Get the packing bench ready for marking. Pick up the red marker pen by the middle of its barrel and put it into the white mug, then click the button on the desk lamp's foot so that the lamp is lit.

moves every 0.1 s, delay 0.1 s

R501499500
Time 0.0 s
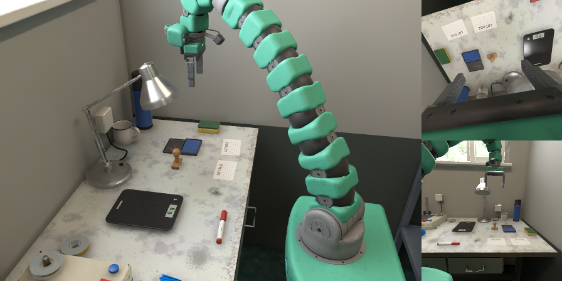C531 R486617545500600500480500402110e525559500

R502501494500497500500
R505504484500493500500
R508507472500488500500
R510509465500484500500
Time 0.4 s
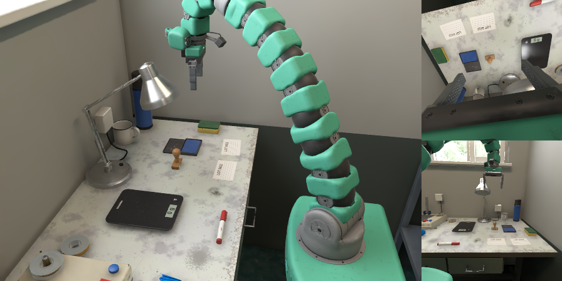C531 R488620537500600501493501400110e528556495

R510511460499481500500
R510512460499481500490
R510513461499481500500
R511512462499481500493
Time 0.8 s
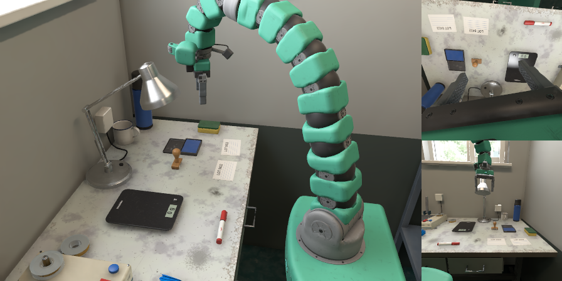C531 R491626522500600501517501402100e536551482

R510513463499481500500
R509513464499481500493
R509515465499481499500
R508515465499481500493
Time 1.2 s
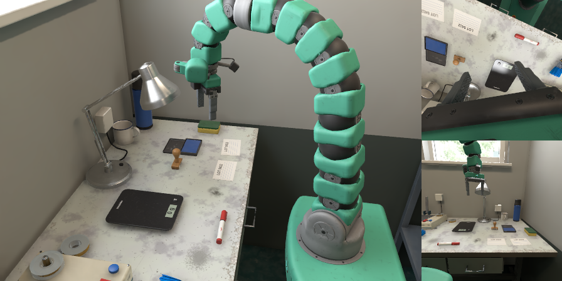C531 R495633507500600500544500410086e542550472

R508516466499481500500
R509517467499481499493
R508516468499481500500
R509517468499481500494
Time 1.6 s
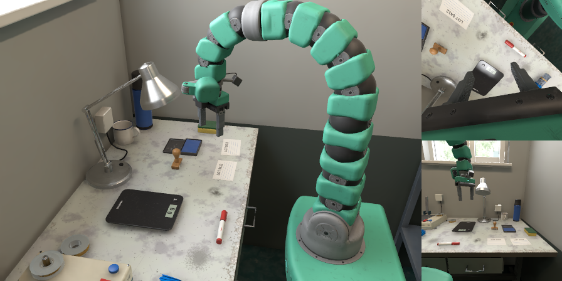C531 R499641491500600500570500429066e547551465

R508518470499481500500
R508519470499481500494
R508519471499481500500
R508521472499481500500e504506490
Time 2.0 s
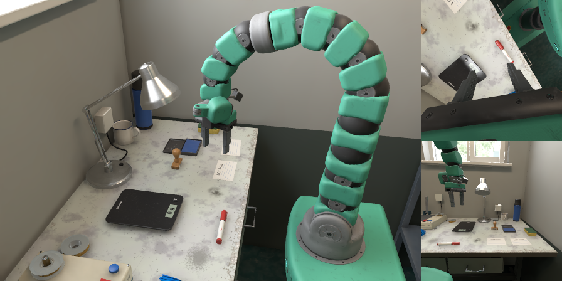C531 R502649480500600500585500448060e551553461

R507522473499482500500e501507491
R508524472499482499500e501509494
R507526475500482500500
R507527478499484500500
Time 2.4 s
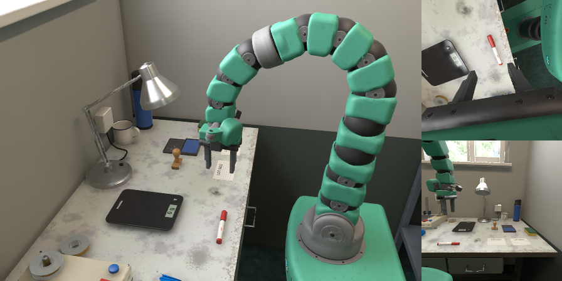C531 R505662468500600501597500476060e550557457

R505525484499489500500
R503520491499494500500
R502513496500497500500
R502505499
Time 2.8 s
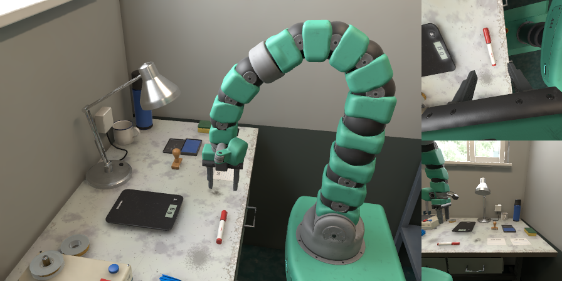C531 R506670464501600500599499484060e547560457

R500500500
hold
hold
hold
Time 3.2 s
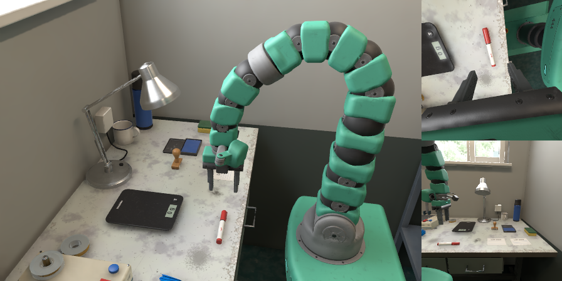C531 R506670464500600500599500484060e547561457

hold
R501498500
hold
R500498500
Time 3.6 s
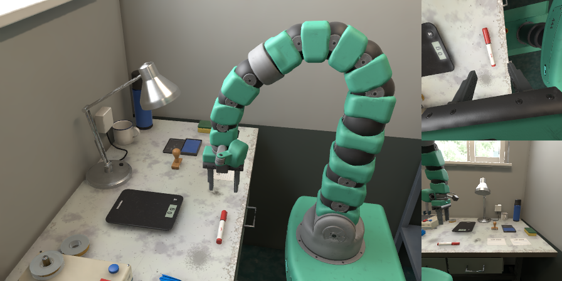C531 R506670464500600500599500484060e548561457

hold
hold
R501500500
R501504500e500505501
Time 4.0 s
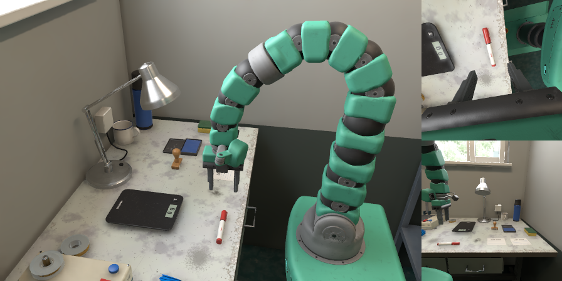C531 R506670464500600500599500484060e547561457

R500512500e500513500
R500520500e500520500
R500525500e498524501
R500524500e498524501
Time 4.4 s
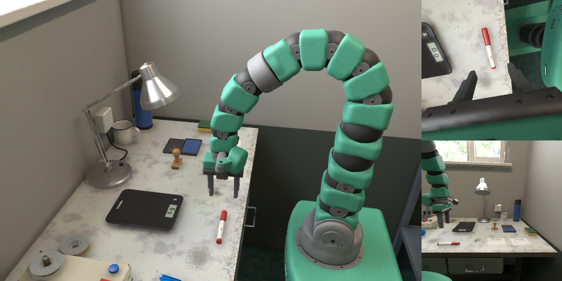C531 R506679464501600500599499484060e547568458

R499523500e499523500
R500520500e500522500
R500519500e501521500
R500515500e503519499
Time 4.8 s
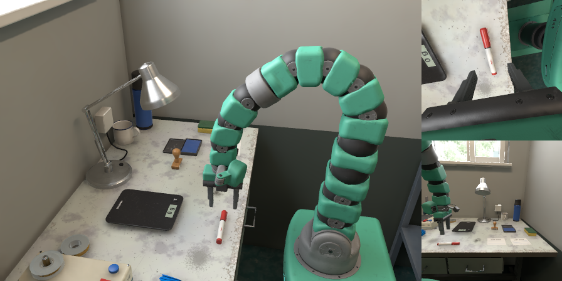C531 R506688464501600500599500484060e547577458

R500508500e504512499
Re502504499
hold
hold
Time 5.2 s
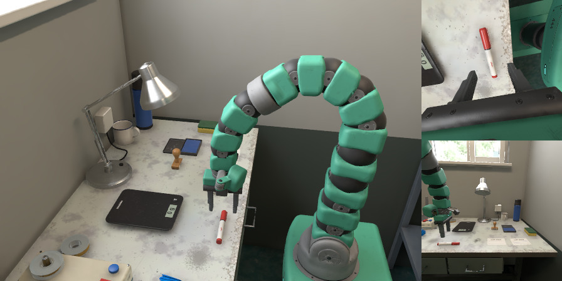C531 R506689464500600500599500484060e548580458

hold
R499512500500500501497
R497524500500500501488
R497531500
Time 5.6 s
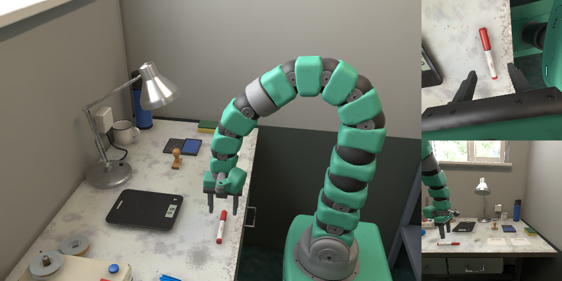C531 R505695465500600500599500484060e544583458

R499531500500500500484
R500527500
R501521499
R500515499
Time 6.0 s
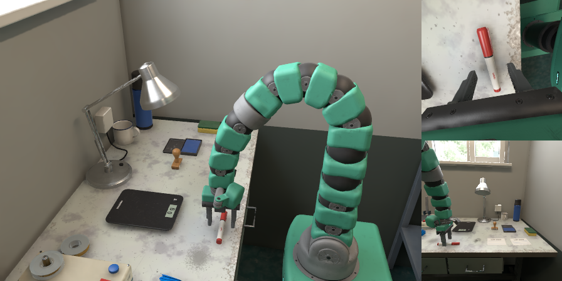C531 R505706465500600500599500484044e536589460

R500511500
R500505500
hold
hold
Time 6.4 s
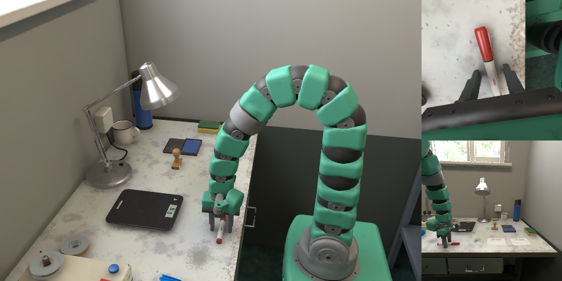C531 R505710465500600500599500484044e534591460

R500499500499500500460
R501499500499500500460
R501499500500500500460
R500499500500500500460
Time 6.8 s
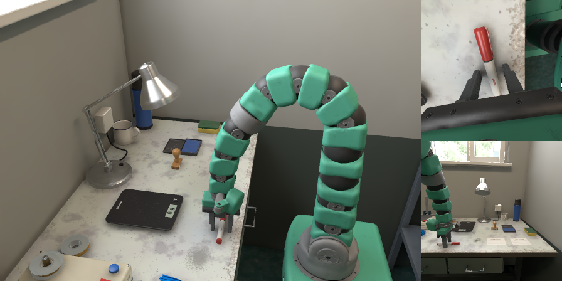C531 R505709465500600500599500484016e534591461

R500499500500500500484
R500499500
hold
hold
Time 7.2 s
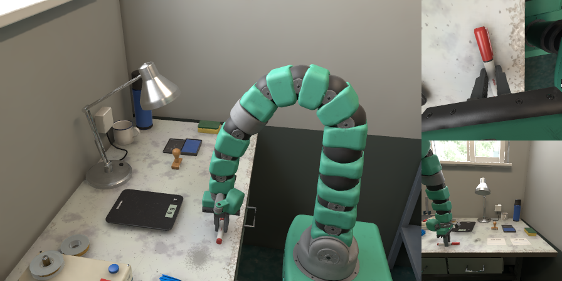C531 R505710465500600500599500484016e534591461

hold
hold
R500486501500501500500
R500472503500502500500
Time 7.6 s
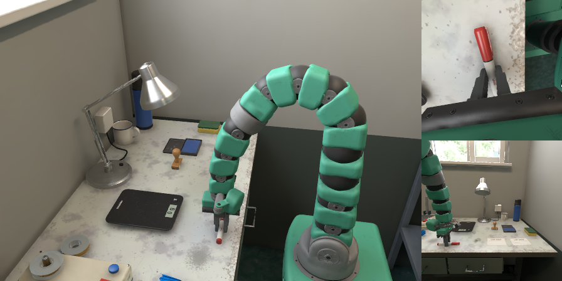C531 R505706465499600500599501483016e535590461

R498464510498505500500
R496464520496508500500
R494467532494511501500e517489527
R492471540492514502500
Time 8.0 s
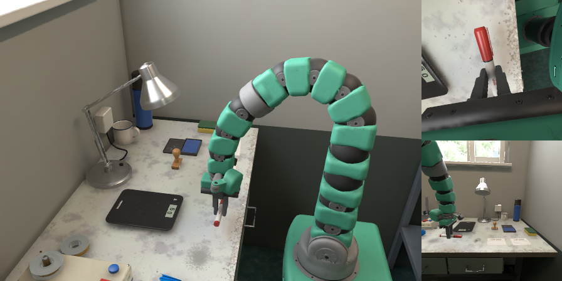C531 R503692475497600493596500471016e545583467

R490476546491515503500
R489479548490515504500
R488483549489514505500
R487483551489513506500
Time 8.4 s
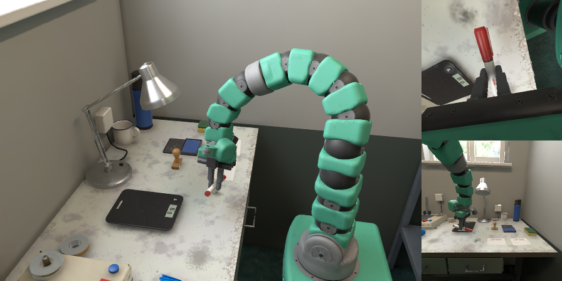C531 R499684492490597479589499453016e551584488

R485483551489512507500
R483485550488512508500
R481485549488511509500
R479485549489511510500
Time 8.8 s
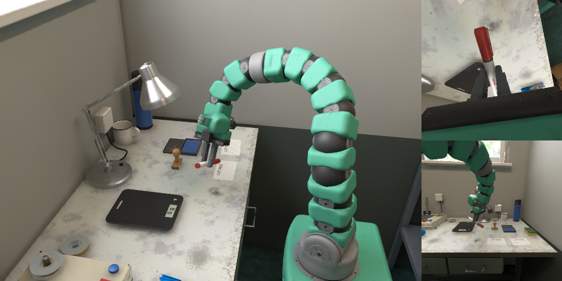C531 R491676515473589464579499438016e555592507

R476485549489511511500
R475485547489510511500
R472486546490510511500
R470486544490511511500e479523526
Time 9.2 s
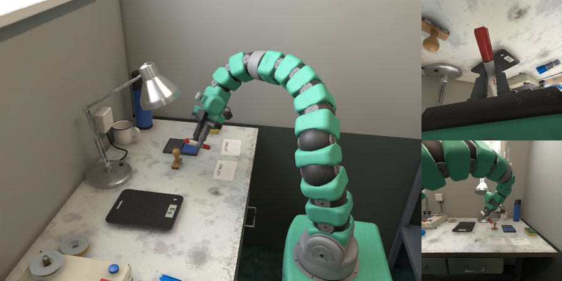C531 R482670533456578455570499429016e552602521

R467487543491511511500e475523524
R465488542491511512500e476526524
R462488541492512512500e476529523
R461488541492512512500e479528524
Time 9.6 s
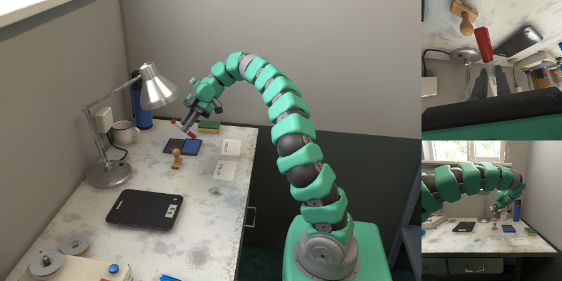C531 R468665550438563453559498419016e541613531

R457489541494514513500e481527523
R456491542494515513500e481531521
R454490540495516512500
R454493540495516512500
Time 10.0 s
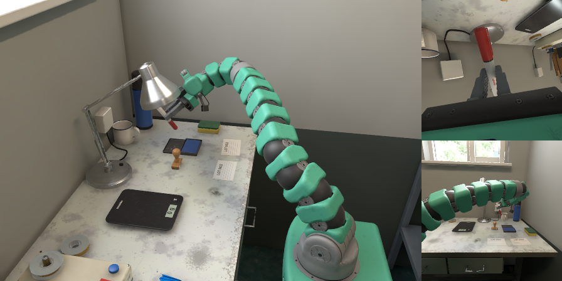C531 R448660569420547463541499409016e531626540

R455493535496516511500
R459496534497516510500
R466496526499514508500
R475498520499511506500
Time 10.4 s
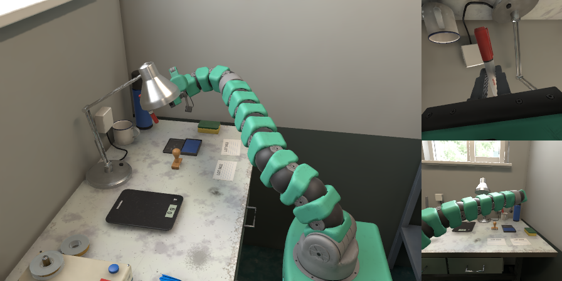C531 R433659580410536476526499403016e522638544

R486497512500507504500
hold
hold
hold
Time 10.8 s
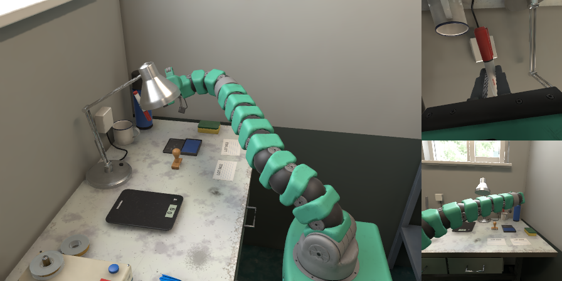C531 R429659583407533481520500402016e521639544

hold
hold
R490495507499503504500
R478491516499506507500
R466491524499511508500
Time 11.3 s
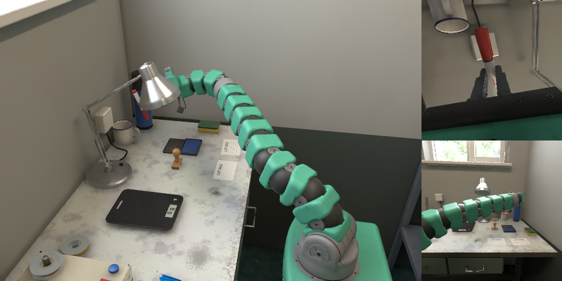C531 R425658586406529484516499401016e518643545

R460489529500515509500
R459498529500519506500
R464505527501520504500
R471513521501518502500
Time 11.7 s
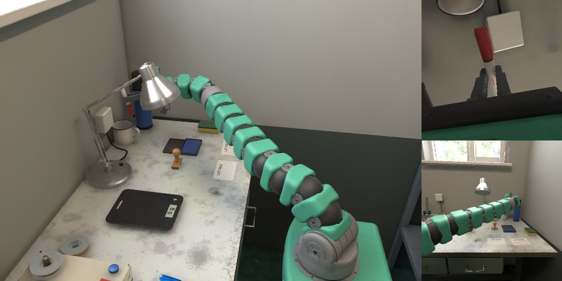C531 R409657597403522505494499400016e508651545

R478523518501514501500e480509489
R488531511501509500500e486514490
R496538505e491520491
R499540500e494524493
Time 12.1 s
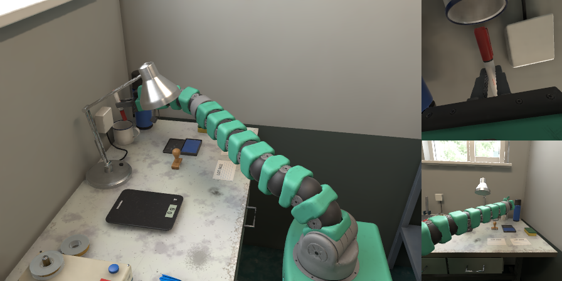C531 R403672602404521518481500402016e502658541

R501536499500501500500
R501529499
R501523500
R501517500
